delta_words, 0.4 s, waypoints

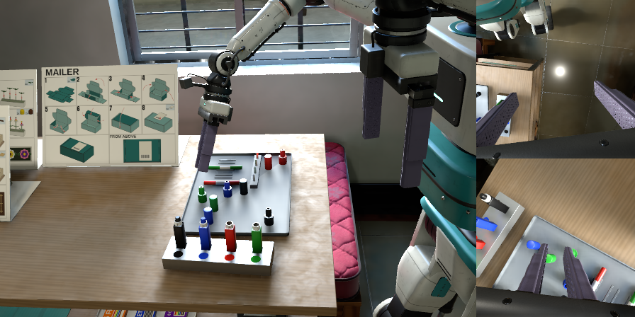R -137 689 1153, -27 90 -35, -28 27 92, 27. L 188 391 661, 0 100 0, 16 0 -99, 128. Base. Camera 1591, -3 51 86, 100 7 0

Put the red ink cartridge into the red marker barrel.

R left 8 down 26 away 61 tipaway 12 cw 12 tipright 18 L right 0
